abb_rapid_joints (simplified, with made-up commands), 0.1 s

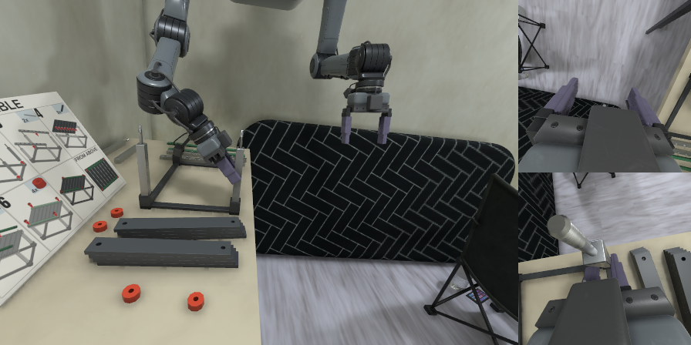R joints 16 4 -12 52 -63 -38 -26, 430 -37 117, -1 62 -79, 100 2 -1, 23. L joints -17 4 7 114 -12 -86 7, 373 312 236, 20 10 -97, 1 -99 -10, 94. Torso joints 693. Base. Camera 992 -23 381, -91 8 -40, 4 99 12
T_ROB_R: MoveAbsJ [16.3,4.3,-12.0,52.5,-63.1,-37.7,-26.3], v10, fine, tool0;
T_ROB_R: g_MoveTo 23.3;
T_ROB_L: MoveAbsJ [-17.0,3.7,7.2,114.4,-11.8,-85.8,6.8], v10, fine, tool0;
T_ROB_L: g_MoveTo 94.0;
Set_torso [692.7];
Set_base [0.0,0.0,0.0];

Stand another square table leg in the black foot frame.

T_ROB_R: MoveAbsJ [16.5,4.3,-12.4,51.5,-62.2,-37.1,-27.3], v40, fine, tool0;
T_ROB_R: g_MoveTo 0.0;
Set_base [0.1,0.1,0.0];
